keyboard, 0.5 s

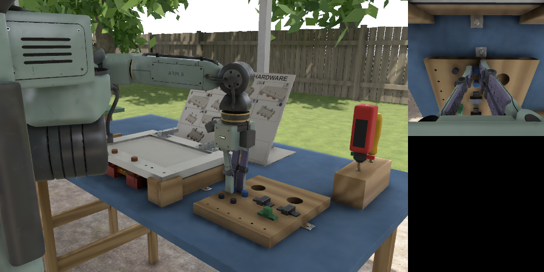R 69 318 762, -1 100 0, 70 1 71, 13. Base. Camera 360, 0 26 97, 100 0 0

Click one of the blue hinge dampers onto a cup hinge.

> a3 r37 w6 x7
